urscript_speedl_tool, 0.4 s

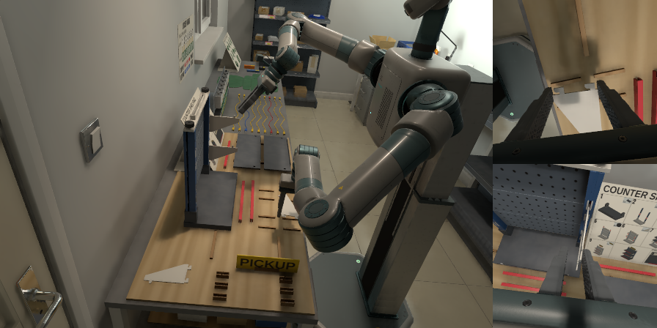R 19 500 1220, -60 80 -3, 0 4 100, 24. L 218 772 912, -4 100 6, -99 -5 9, 73. Base. Camera 861, 4 53 85, 100 -7 0

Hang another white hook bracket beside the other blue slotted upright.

speedl(in_tool([-0.124, -0.090, 0.020, 0.51, -0.49, -0.04]), a=5) # right
rq_move(198) # right
speedl(in_tool([-0.063, 0.095, -0.020, -0.36, -0.47, 0.37]), a=5) # left
rq_move(129) # left
set_base([0.000, 0.000, 0.000])
